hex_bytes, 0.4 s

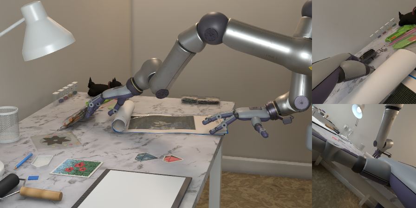R 249 569 1619, -47 88 3, -88 -47 6, 106, tips 134 1 35, 30 126 133, 6 158 122, -21 151 116. L -164 535 1749, -24 97 7, 94 25 -25, 47, tips 55 -64 123, 29 -125 133, 6 -130 136, -18 -121 132. Camera 1284, 0 26 96, 100 0 0

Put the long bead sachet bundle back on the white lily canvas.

80080080080080080000080080080080080080080080080080080080080E82F7BE8008008008D280F80C800800800800800800800800800800
